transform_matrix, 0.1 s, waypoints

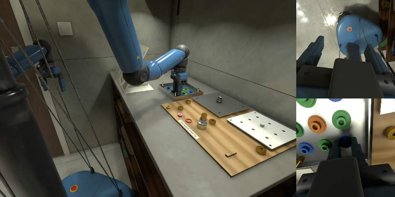R 482 -397 30, 0 0 -100, -75 -66 0, 27. L 243 260 46, 0 0 -100, 25 -97 0, 94. Base. Camera -293 -485 377, 84 29 -46, 33 -94 1
right matrix: 0.662 -0.749 0.001 0.482 -0.749 -0.662 -0.003 -0.397 0.003 0.001 -1.000 0.030; gripper: 0.027
left matrix: 0.969 0.247 -0.003 0.243 0.247 -0.969 0.002 0.260 -0.003 -0.003 -1.000 0.046; gripper: 0.094
base: 0.000 0.000 0.000

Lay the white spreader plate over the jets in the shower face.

right matrix: 0.662 -0.750 0.001 0.481 -0.750 -0.662 -0.003 -0.396 0.003 0.001 -1.000 0.039
left matrix: 0.971 0.240 0.002 0.242 0.240 -0.971 0.004 0.260 0.003 -0.003 -1.000 0.045
